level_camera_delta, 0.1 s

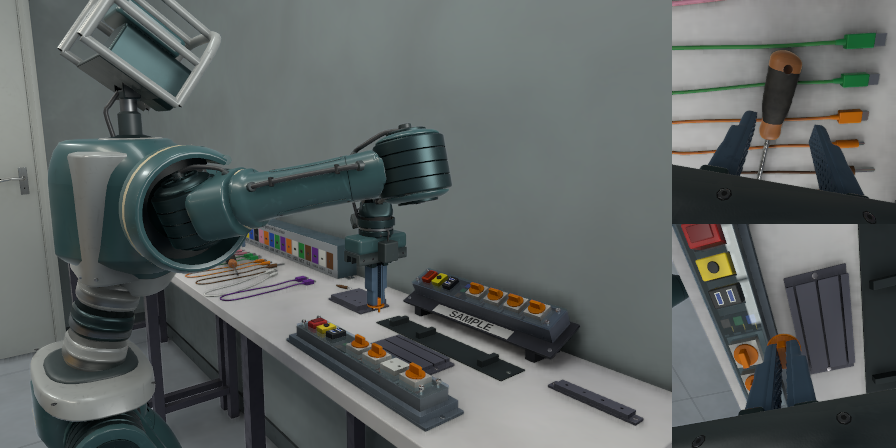R 71 316 936, 0 100 0, 82 0 57, 7. L -331 368 1633, 1 100 0, 95 -1 32, 50. Base. Camera 1288, 0 18 98, 100 1 0

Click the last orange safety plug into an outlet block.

R508501446499500500493 L500500500 B500500500
